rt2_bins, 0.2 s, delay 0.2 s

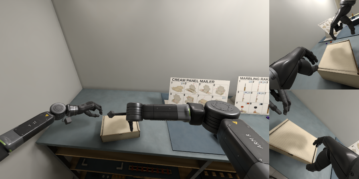R 469 21 135, -3 -1 -100, 100 6 -3, 75, tips 15 2 124, 24 92 125, 6 92 125, -10 40 66, -21 39 59. L 540 234 131, 18 -46 -87, -62 64 -46, 7, tips 15 -36 124, 24 -58 125, 6 -57 125, -10 -40 66, -21 -40 59. Base. Head 0 35. Camera 82 2 650, 82 0 -58, 0 -100 0

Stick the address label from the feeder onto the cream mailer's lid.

0 131 105 133 129 126 125 57 128 128 128 128 128 128 128 128 128 128 128 128 128 128 128 127 128 129 128 127 128 244 127 140 132 129 122 130 129 122 131 128 128 130 128 128 129 128 128 128 128 128
